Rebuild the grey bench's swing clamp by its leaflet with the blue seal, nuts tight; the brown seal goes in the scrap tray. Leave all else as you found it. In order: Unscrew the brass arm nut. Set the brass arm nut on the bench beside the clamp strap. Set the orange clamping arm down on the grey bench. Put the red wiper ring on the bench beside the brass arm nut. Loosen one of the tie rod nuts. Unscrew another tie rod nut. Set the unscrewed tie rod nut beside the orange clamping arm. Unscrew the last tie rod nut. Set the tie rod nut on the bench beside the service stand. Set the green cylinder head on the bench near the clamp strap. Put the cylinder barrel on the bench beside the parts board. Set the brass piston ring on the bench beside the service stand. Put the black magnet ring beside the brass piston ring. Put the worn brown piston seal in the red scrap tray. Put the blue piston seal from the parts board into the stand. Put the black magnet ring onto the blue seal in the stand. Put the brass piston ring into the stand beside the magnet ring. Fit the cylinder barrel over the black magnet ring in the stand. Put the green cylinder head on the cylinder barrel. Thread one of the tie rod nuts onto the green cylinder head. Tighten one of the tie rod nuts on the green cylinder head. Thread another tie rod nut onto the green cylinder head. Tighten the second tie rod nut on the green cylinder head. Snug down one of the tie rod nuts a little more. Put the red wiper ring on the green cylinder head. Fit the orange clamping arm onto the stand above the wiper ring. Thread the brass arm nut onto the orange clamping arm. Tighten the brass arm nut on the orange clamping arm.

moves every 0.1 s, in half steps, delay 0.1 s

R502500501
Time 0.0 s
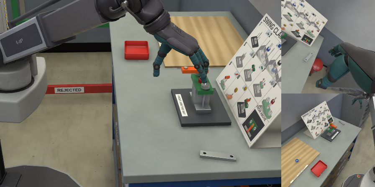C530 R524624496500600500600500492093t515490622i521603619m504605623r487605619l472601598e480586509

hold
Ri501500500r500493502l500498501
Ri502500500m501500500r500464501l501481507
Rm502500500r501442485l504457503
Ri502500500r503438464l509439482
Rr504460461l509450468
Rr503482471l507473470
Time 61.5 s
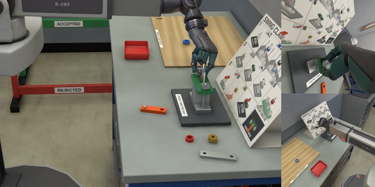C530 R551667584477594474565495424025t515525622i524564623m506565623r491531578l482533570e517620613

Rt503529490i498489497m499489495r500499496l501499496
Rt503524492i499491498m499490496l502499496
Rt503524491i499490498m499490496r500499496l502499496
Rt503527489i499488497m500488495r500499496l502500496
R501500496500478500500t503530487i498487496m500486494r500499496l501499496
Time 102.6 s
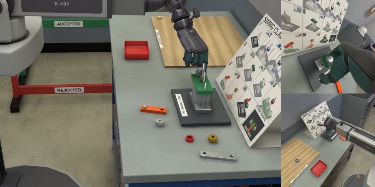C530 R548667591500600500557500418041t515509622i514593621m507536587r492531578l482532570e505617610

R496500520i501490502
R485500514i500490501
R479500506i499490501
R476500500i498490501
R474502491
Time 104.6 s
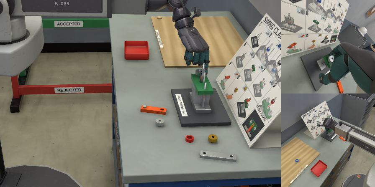C530 R548667593500600500557500418040t515508622i516591622m507536587r492531578l482532570e504617612

R479500506i499491501
R476502500i498492501
R472502492i497492501
R472502484i496494500
R480502475i496501499
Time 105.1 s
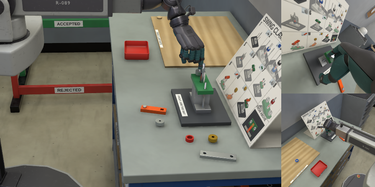C530 R544667595500600500558500419035t515508622i519581624m507536587r492531578l482532570e500617613

R488500471i496504499
R496500470500502500500i496508499
R506500471i497509498
R517502480i499507499
R523502491i501504499
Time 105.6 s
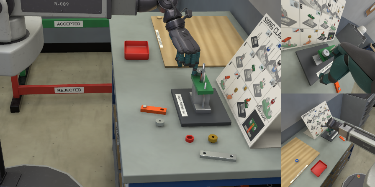C530 R541667588500600500557500418036t515509622i513583623m507536587r492531578l482532570e498617607

R526500504i502502500
R522500514
R518500518i503499501
R516500519i503495501
R511500520
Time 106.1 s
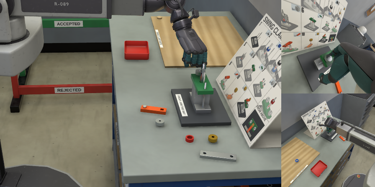C530 R547667590500600500556500417041t515508622i514593621m507536587r492531578l482532570e504617609

R505500522i502491501
R493500520i501491501
R485500514i500491501
R479500506
R476500500i498493501
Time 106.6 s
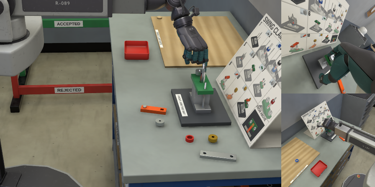C530 R547667594500600500557500418039t515508622i518588622m507536587r492531578l482532570e503617613

R472502492i496494500
R475502484
R481500476i496503499
R488500474i497506499
R496500470i497508499
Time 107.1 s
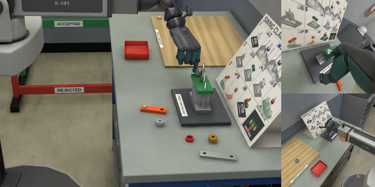C530 R541667592500600500557500418033t515509622i516577623m507536587r492531578l482532570e498617611

R506500471i498507499
R517500480i500506499
R525500490i501503500
R526500504
R521502515i502501501
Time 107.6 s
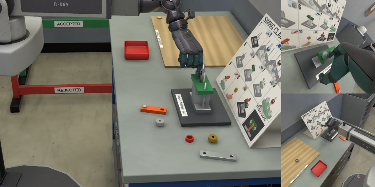C530 R544667587500600500557500418038t515509622i514587622m507536587r492531578l482532570e502617607

R518502518
R516500519
R510500519i502493501
R505502522i502492501
R495502522i501491501
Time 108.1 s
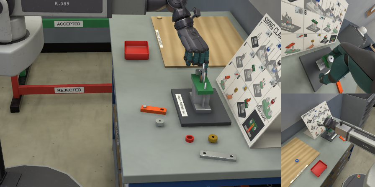C530 R548667591500600500557500417041t515508622i515593622m507536587r492531578l482532570e505617610

R485500514i500491501
R479500506i499493501
R476500500
R474500491i496494500
R475500484
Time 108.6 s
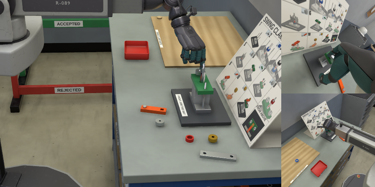C530 R545667595501600500557500418037t515508622i519584623m507536587r492531578l482532570e501617613

R481500476i496503499
R488500471i497505499
R496502470
R506502471
R517500480
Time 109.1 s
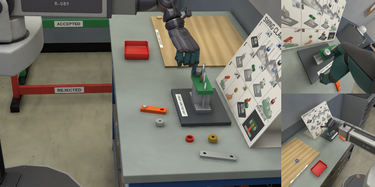C530 R541667589500600500557500418035t515509622i514580622m507536587r492531578l482532570e498617607

R525500490i501503500
R526500504i501504500
R522500511i502503500
R521500500i503501500
R520500486
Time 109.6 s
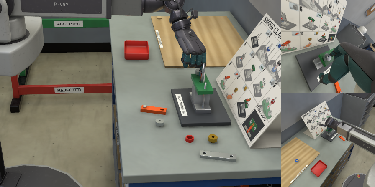C530 R547667588500600500556500417039t515509622i514589622m507536587r492531578l482532570e504617607

R512500486i502498501
R504500493i500499501
hold
Ri499500500
R499502502
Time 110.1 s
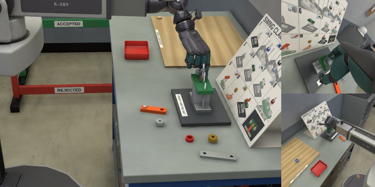C530 R549667586500600500557500418038t515508622i516587623m507536587r492531578l482532570e505617606

R491502511
R487500521
R496498520
R508500518
R509500521i500493501
